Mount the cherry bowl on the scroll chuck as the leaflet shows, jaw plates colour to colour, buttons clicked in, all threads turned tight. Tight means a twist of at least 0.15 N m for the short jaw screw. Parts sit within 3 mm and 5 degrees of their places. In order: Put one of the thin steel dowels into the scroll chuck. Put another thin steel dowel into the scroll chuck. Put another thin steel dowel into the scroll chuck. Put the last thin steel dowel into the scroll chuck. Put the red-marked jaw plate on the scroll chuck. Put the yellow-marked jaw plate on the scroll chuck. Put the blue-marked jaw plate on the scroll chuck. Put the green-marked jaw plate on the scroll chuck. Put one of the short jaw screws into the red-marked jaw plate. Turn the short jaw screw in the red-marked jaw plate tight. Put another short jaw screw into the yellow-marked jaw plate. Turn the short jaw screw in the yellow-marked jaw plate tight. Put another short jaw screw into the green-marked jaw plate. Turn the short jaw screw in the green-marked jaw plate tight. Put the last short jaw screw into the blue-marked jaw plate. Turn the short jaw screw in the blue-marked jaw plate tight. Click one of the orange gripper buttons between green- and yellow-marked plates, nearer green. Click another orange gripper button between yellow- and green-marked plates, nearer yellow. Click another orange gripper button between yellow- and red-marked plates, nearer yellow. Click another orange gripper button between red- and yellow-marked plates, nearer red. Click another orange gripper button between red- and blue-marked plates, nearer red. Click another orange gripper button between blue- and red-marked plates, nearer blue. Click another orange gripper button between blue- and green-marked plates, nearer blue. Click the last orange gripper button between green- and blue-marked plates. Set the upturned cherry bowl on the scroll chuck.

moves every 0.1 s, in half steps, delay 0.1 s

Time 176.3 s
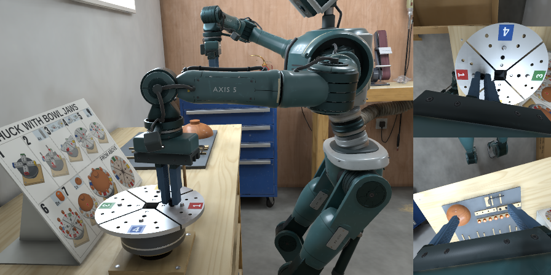C515 R506533578499600500486500401110e543492642 L479572405499600499415500552010e554524410

L502502501502598501500
L502502501500576500510
L502502501501542498508
hold
L498500499500502500500
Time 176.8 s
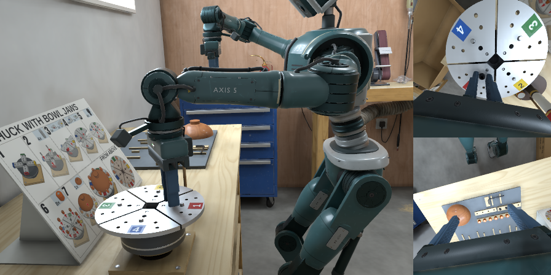C515 R506533578499600500486500401110e543492642 L479573406500600500465500594018e554524410

L498500499499492502500
L500498500500454500500
L500498500500412500500e500492497
L500500500500388500500
L500500500500382500500
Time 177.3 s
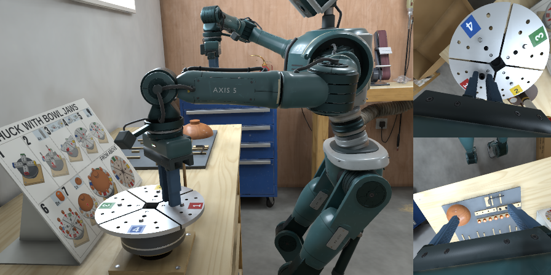C515 R506533578499600500486500401110e543492642 L479573405499600500430500572018e554523410

L500500500500382500500
L500500500500384500500
L500500500500386500500
L500500500500384500500
L500500500500384500500
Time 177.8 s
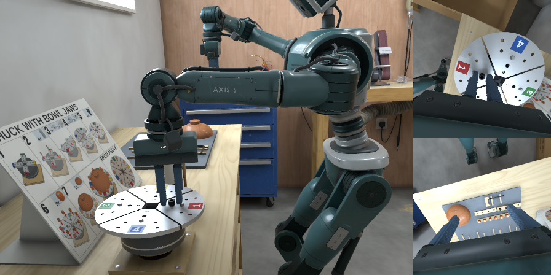C515 R506533578499600500486500401110e543492642 L479572405499600500403499476018e554524410

L500500500500384500500
L500500500500382500500
L500500500500382500500e500494497
L500500500498384499500
L500498500500384500500
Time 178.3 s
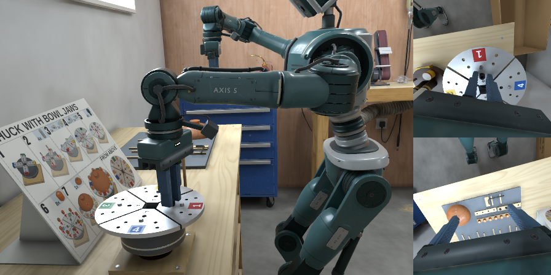C515 R506533578499600500486500401110e543492642 L479573405499600500472500404018e554523410

L500500500500384500500
L500500500500384500500
L500500500500384500500
L500500500500384500500
L500500500500382500500
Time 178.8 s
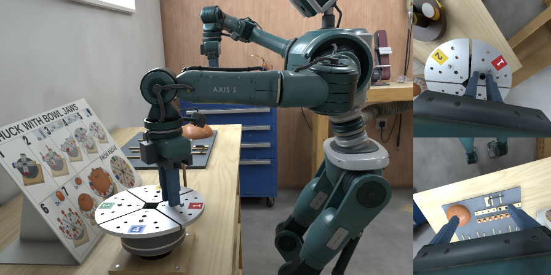C515 R506533578499600500486500401110e543492642 L479572405499600500568500427018e554524410

L500500500500382500500
L500500500500384500500
L500500500500384500500e501496498
L500500500500384500500
L500498500499386502500
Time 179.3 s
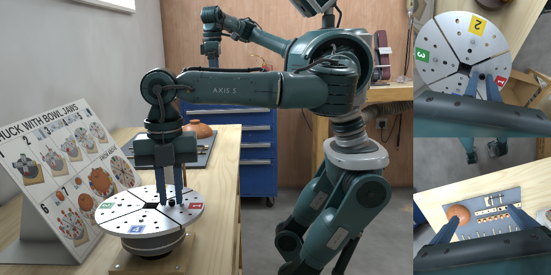C515 R506533578499600500486500401110e543492642 L479572405500600500597500522018e554524410

L500500500500402500500
L500500500500426500500
L500500500500458500500
hold
hold
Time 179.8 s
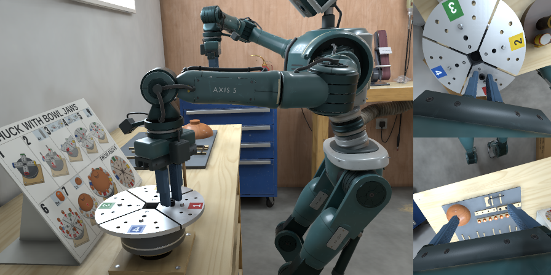C515 R506533578499600500486500401110e543492642 L479572405499600500563501577018e554524410

hold
L500502500500500500482
hold
hold
hold
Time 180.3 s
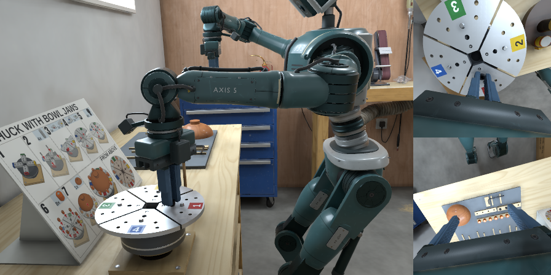C515 R506533578499600500486500401110e543492642 L479572405499600500563501577011e554524410

L500500500500526500500
L500500500500570500500
L500500500500602500500
L500500500500614500500
L500500500500616500500e501496498
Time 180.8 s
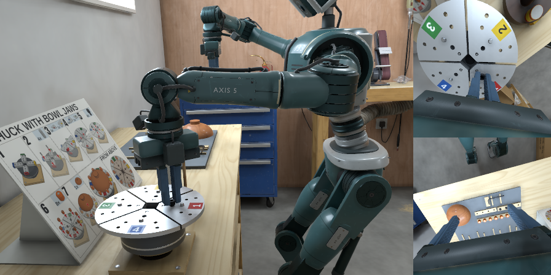C515 R506533578499600500486500401110e543492642 L479572406499600500599501516010e554524410

L500500500500618500500
L500500500500618500500
L498500499500616500500
L498500499500616500500
L498500499500616500500
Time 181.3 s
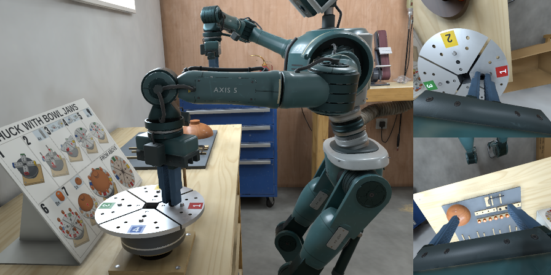C515 R506533578499600500486500401110e543492642 L479572405499600500571501430010e554524410

L498500499500616500500
L498500499500616500500e498496499
L497500500500616500500
L497500500500616500500
L497500500500618500500
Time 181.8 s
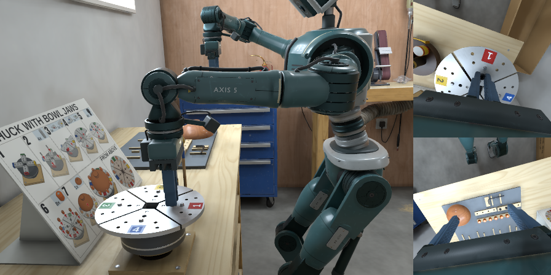C515 R506533578499600500486500401110e543492642 L479573405500600500476500403010e554524410

L499500502500618500500
L499500502500616500500
L499500502500618500500
L499500502500618500500e498496499
L499500502500616500500
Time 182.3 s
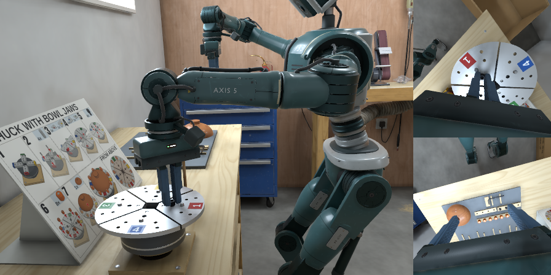C515 R506533578499600500486500401110e543492642 L479573405499600499404499472010e554524410

L499500502500616500500
L499500502501616498500
L500500503501618498500
L500500503500618500500
L500500503502606501500
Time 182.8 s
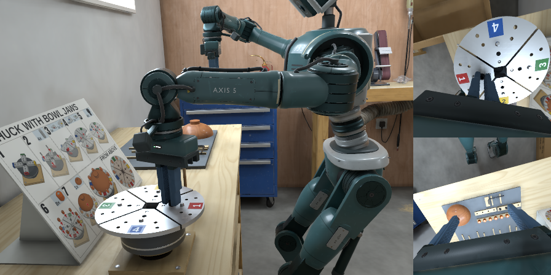C515 R506533578500600501486500401110e543492642 L479573405499600499427500569010e554524410

L502500501500588500500e500494497
L502500501501558498510
L502500501501528498508
L500500500
hold
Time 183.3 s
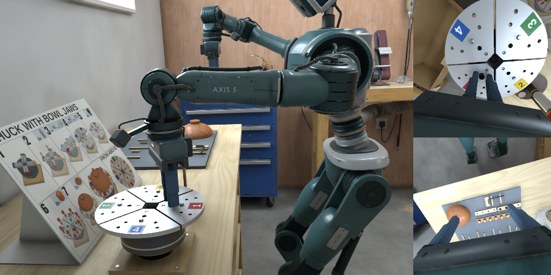C515 R506533578499600500486500401110e543492642 L479573405500600500465500594018e554523410

L500500500500474500500
L500500500500430500500
L500500500500398500500
L500500500500386500500
L500500500500384500500
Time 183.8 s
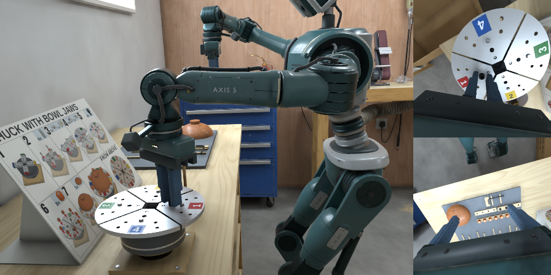C515 R506533578499600500486500401110e543492642 L479573405499600500417499555018e554524410

L500500500500384500500
L500500500498382499500
L500500500498382499500
L500500500500384500500e501494498
L500498500499384502500
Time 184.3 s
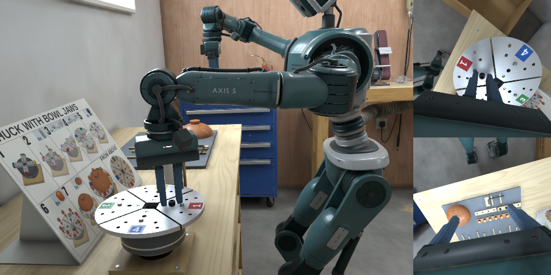C515 R506533578499600500486500401110e543491642 L479573406500600500410500457018e554524410

L501498498500382500500
L500500500500384500500
L500500500500384500500
L500500500500384500500
L500500500500382500500
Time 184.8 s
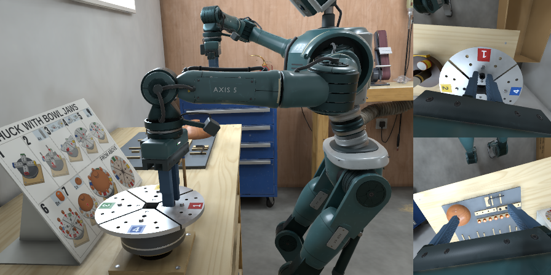C515 R506533578499600500486500401110e543491642 L479572405499600500492500400018e554524410

L500500500500384500500
L500500500500384500500
L500500500500384500500e500496497
L500500500500382500500
L500498500500382500500
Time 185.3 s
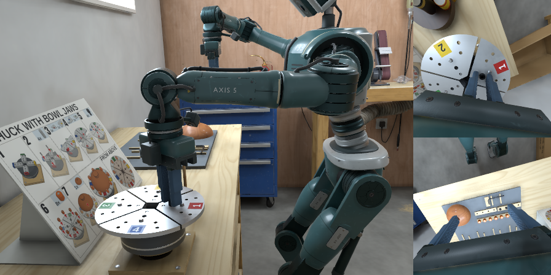C515 R506533578500600500486500401110e543492642 L479572405499600500582501443018e554524410

L500500500500384500500
L500502500500384500500
L500500500500384500500
L500498500500384500500
L500500500500394500500
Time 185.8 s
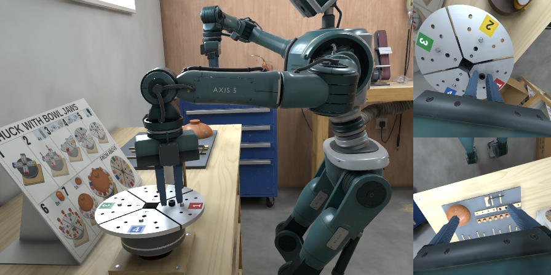C515 R506533578499600500486500401110e543492642 L479572405499600500591500542018e554524410

L500500500500412500500e501496498
L500500500500440500500
L500500500500472500500
L500500500
hold
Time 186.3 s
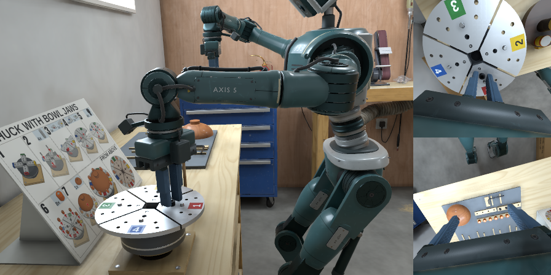C515 R506533578499600500486500401110e543492642 L479572405500600500563500577018e554524410

hold
L500500500499500502482
hold
L500500500500500500500
hold
hold
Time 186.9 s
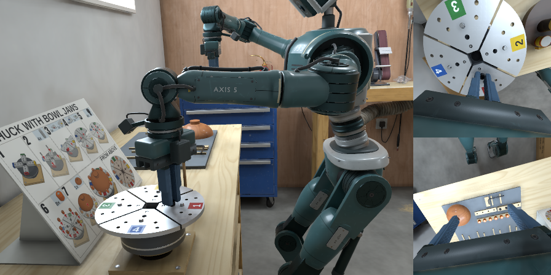C515 R506533578499600500486500401110e543492642 L479572405499600500563501577010e554524410

hold
L500500500500526500500
L500500500500570500500
L500500500500602500500
L500500500500614500500
L500500500500616500500
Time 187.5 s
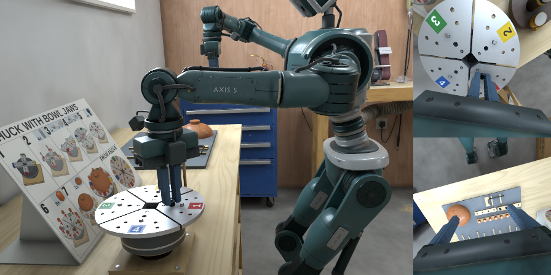C515 R506533578499600500486500401110e543492642 L479572405499600500593501536010e554524410

L500500500500616500500
L500500500500616500500e501496498
L500500500500618500500
L500500500500618500500
L500500500500618500500
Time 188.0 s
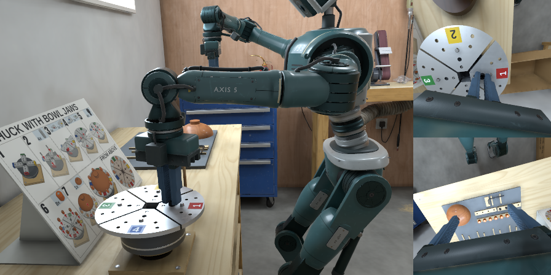C515 R506533578499600500486500401110e543492642 L479572405499600500578501437010e554524410

L500500500500616500500
L500500500500616500500
L500500500500616500500
L499500502500618500500e498496499
L499500502500618500500
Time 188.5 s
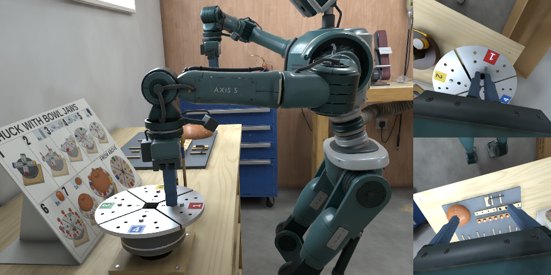C515 R506533578499600500486500401110e543492642 L479572405499600500475500403010e554524410

L499500502500616500500
L499500502500616500500
L499498502500618500500
L499498502500618500500
L499498502500616500500
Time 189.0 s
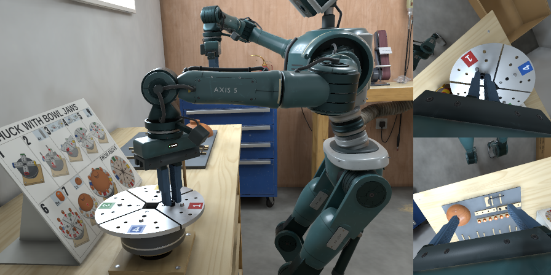C515 R506533578499600500486500401110e543492642 L479572405499600500407499463010e554524410

L499498502500616500500e498496499
L499498502500616500500
L499498502500616500500
L499498502500618500500
L499498502500606500500
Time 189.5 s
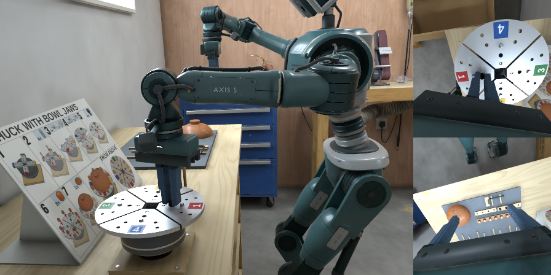C515 R506533578499600500486500401110e543492642 L479573405499600500420499561010e554524410

L500498500500588500500
L500498500500560500510
L500498500500528500508
hold
hold
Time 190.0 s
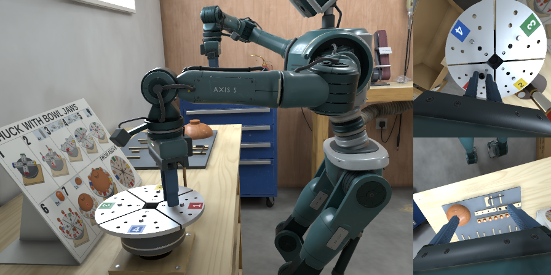C515 R506533578499600500486500401110e543492642 L479572405499600500465500594018e554524410

L500500500500474500500
L500500500500432500500
L500500500500398500500e501496498
L500502500500386500500
L500500500500382500500
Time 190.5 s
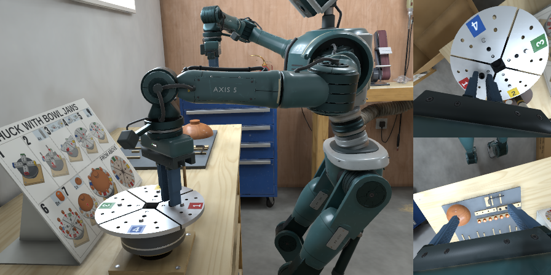C515 R506533578499600500486500401110e543492642 L479572405499600500423499564018e554523410

L502500501500384500500
L500500500500382500500
L501500498500384500500
L500500500500384500500
L500500500500384500500e501496498
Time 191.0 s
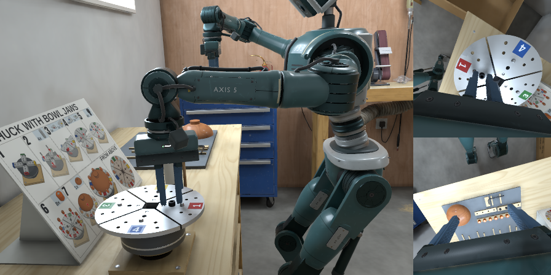C515 R506533578499600500486500401110e543492642 L479572405499600500410499456018e554524410

L500500500500384500500
L500500500500382500500
L500502500500382500500
L500500500500384500500
L500498500500384500500
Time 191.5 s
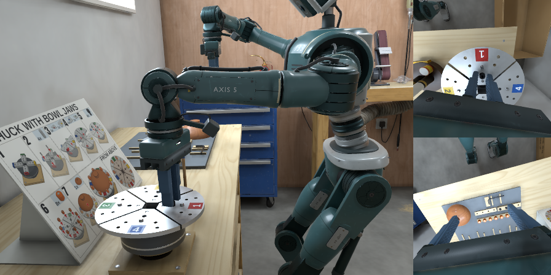C515 R506533578499600500486500401110e543492642 L479572405499600499482499402018e554524410

L500500500500384500500
L500502500500384500500e500494497
L500500500500382500500
L500498500500384500500
L500500500500384500500
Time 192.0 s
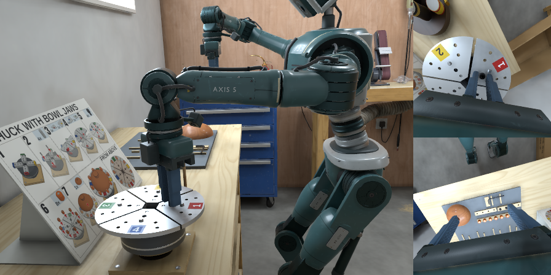C515 R506533578500600500486500401110e543492642 L479572405500600500576500435018e554523410

L500500500500384500500
L500500500500382500500
L500500500500382500500
L500500500499384502500
L500500500499394502500
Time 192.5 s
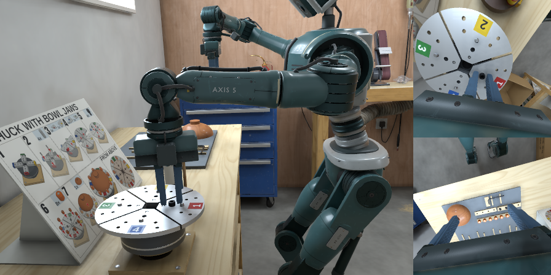C515 R506533578499600500486500401110e543492642 L479572405500600500595500533018e554524410

L500500500500414500500
L500500500500442500500
L500500500500472500500
hold
L500500500
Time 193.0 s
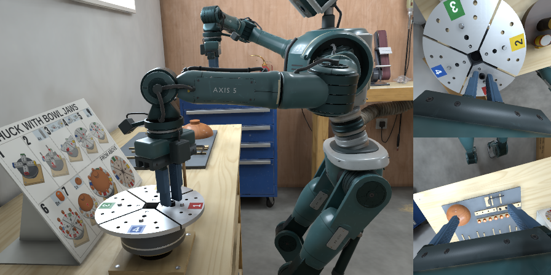C515 R506533578499600500486500401110e543492642 L479572405499600500563500577018e554524410

hold
L500500500500500500482
hold
hold
hold
L500500500500526500500
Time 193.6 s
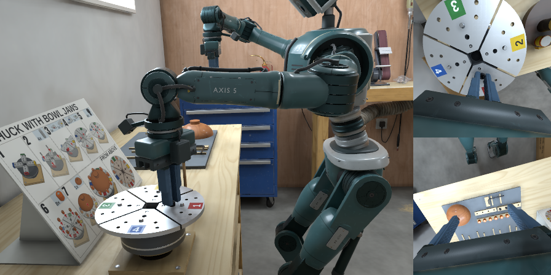C515 R506533578499600500486500401110e543492642 L479572405499600500563500577010e554524410

L500500500500570500500e500492497
L500500500500602500500
L500500500500614500500
L500500500500616500500
L500500500500616500500
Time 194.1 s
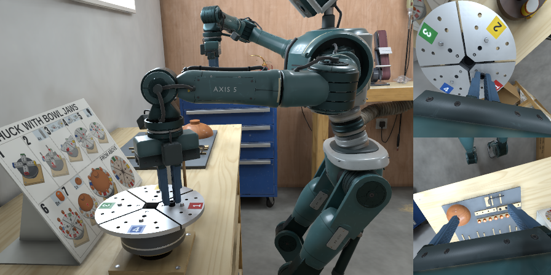C515 R506533578499600500486500401110e543492642 L479572405499600500600501505010e554524410

L500500500500616500500
L500500500500616500500
L500500500500618500500
L500500500500618500500
L500500500501616498500
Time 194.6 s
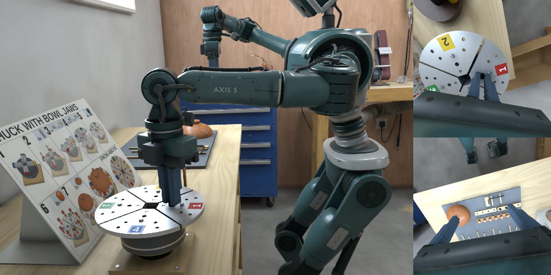C515 R506533578499600500486500401110e543492642 L479572405499600500563500423010e554524410

L500500500501616498500
L500500500500616500500e501496498
L499498502500616500500
L499498502500618500500
L499498502500616500500
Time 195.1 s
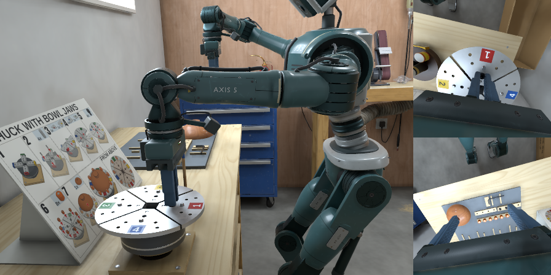C515 R506533578499600500486500401110e543492642 L479572405500600500466500406010e554524410

L500498500500604500500
L500498500500582500500
L499498502500554500500
L499498502500526500500
hold
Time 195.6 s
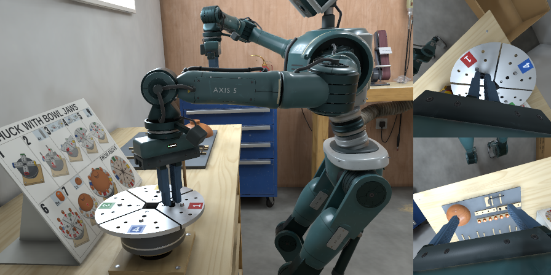C515 R506533578499600500486500401110e543492642 L479573405499600499411499453010e554524410

hold
L500498500500536500500
L499498502500570500500e500492497
L499498502500574500500
L499498502500560500500
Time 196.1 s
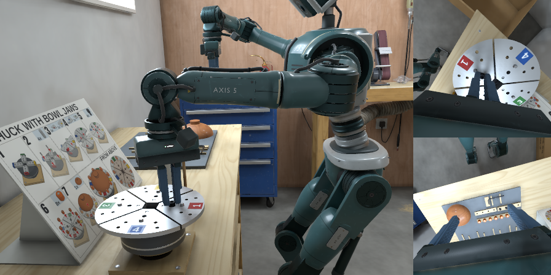C515 R506533578499600500486500401110e543492642 L479573405499600499401499483010e554523410

L499498502500546500500
L499498502500538500500
L500498500500534500500
L500498500502534501500
L500498500502534501500
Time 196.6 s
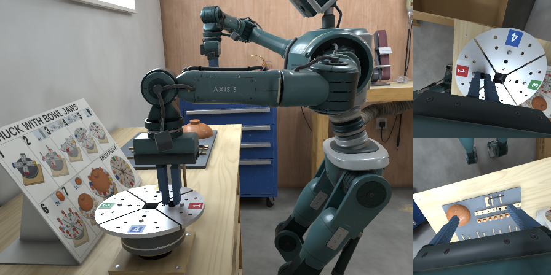C515 R506533578499600500486500401110e543492642 L479573405499600499402500520011e554523410

L500498500500532500500
L500498500500520500500
L499498502500508500500
hold
hold
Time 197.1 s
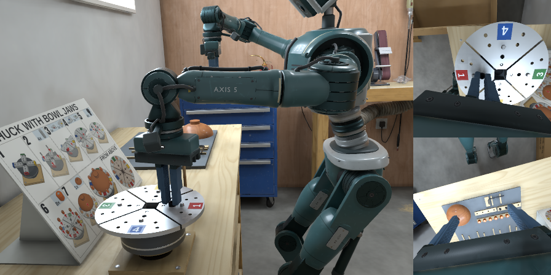C515 R506533578499600500486500401110e543492642 L479572405499600500407499536011e554523410

L500498500500502500510
L500498500500502500509
hold
hold
L500502500
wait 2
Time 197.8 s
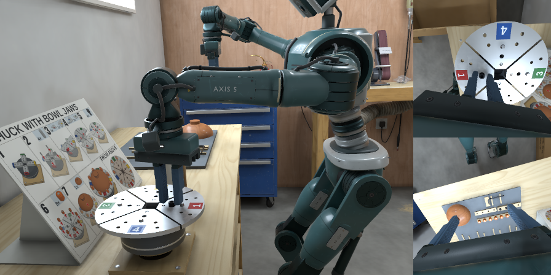C515 R506533578499600500486500401110e543492642 L479572405499600500407499537020e554523410

hold
L502484501500498500500
L506470505500498500505
L520472516500492500500
L537484533500484500500
L558490552500474500500
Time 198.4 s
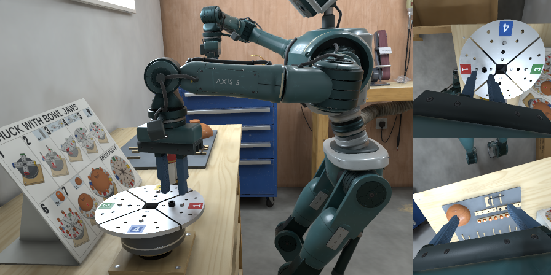C515 R506533578500600500486500401110e543492642 L484567410499600500404499529025e558522409

L574494568500466500500
L584496577500462500500
L588496579501460498500
L588498579501460498500
L588500579501462498500
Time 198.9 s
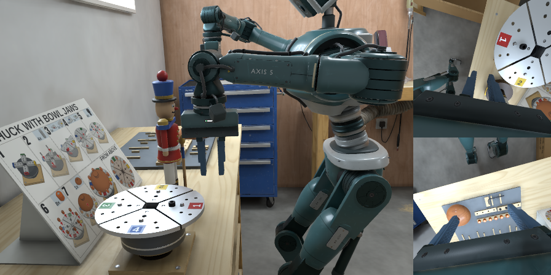C515 R506533578500600500486500401110e543492642 L506566430499600499400499495025e575519405

L588500579501462498500
L586500578503462500500e548498498
L579500577503460500500
L568502579501460498500
L538506583501456498500
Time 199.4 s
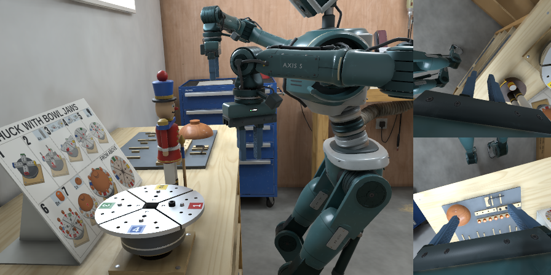C515 R506533578500600500486500401110e543492642 L524567448499600500406499465025e585518405

L506510585500450500500
L473514584500448500500
L456516583501446498500
L447516583503446500500
L446516585502444501500
